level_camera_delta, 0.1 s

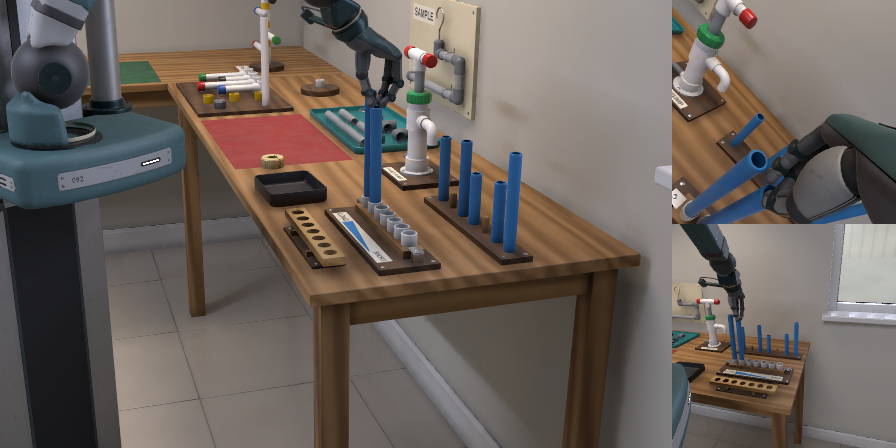R 76 366 1662, 1 100 0, 92 -1 39, 4, tips 16 36 125, 24 55 126, 6 54 125. Base. Camera 1408, 0 34 94, 100 0 0

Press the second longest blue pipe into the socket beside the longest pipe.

R499511500500500500496t500501499i500497499m499500500 B500500500
